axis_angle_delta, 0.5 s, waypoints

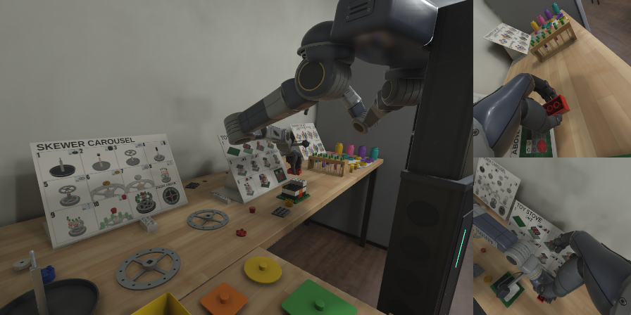R 461 -108 366, -21 28 -94, 82 57 -2, 74, tips 15 3 124, 24 91 126, 6 91 126, -10 40 66, -22 39 59. L 472 -152 78, 0 -19 -98, -39 90 -17, 26, tips 15 -27 124, 24 -67 125, 7 -68 125, -10 -42 57, -22 -41 52. Base. Camera -285 678 373, 83 -52 -21, -53 -85 2

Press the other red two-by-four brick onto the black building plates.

right position: 0.3 0.5 -1.0; rotation: 0.64 0.57 -0.52 21.8; thumb: 0.0 0.0 0.0; index: 0.0 0.0 0.0; middle: 0.0 0.0 0.0; ring: 0.0 0.1 -0.1; little: 0.1 0.0 -0.1
left position: -1.3 6.0 5.9; rotation: -0.99 -0.02 0.13 22.1; gripper: 1.1; thumb: 0.4 -3.2 -1.3; index: -0.2 1.7 -0.5; middle: -0.1 1.5 -0.6; ring: 0.0 0.0 0.0; little: 0.0 0.0 0.0
